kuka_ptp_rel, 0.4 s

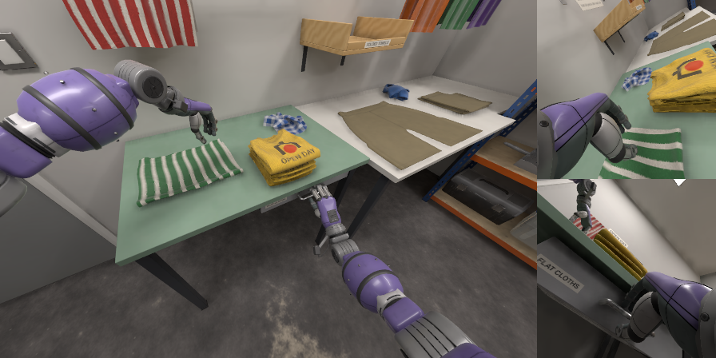R joints 48 18 -29 50 18 49 8, 626 -164 722, 91 29 -31, 29 9 95, 31, tips 15 24 124, 21 70 125, 4 70 125, -13 70 121. L joints 110 42 -71 77 73 -58 9, 683 191 946, 8 -4 -100, -90 42 -9, 29, tips 15 -25 124, 21 -69 125, 4 -69 125, -12 -69 122. Torso joints 367. Base. Head 0 45. Camera 186 0 1249, 71 0 -71, 0 -100 0

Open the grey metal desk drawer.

R: PTP_REL {A1 0.64, A2 -0.33, A3 -0.17, A4 -1.10, A5 -0.14, A6 0.36, A7 0.19}
R: GRIP(23.8)
R: SET_thumb({thumb_x -0.1, thumb_y 5.3, thumb_z -0.1})
R: SET_index({index_x 0.0, index_y -4.1, index_z 0.0})
R: SET_middle({middle_x 0.0, middle_y -5.1, middle_z -0.6})
R: SET_ring({ring_x 0.0, ring_y -3.7, ring_z 0.0})
L: PTP_REL {A1 -0.01, A2 -0.02, A3 0.01, A4 -0.09, A5 0.04, A6 0.02, A7 -0.07}
L: GRIP(29.1)
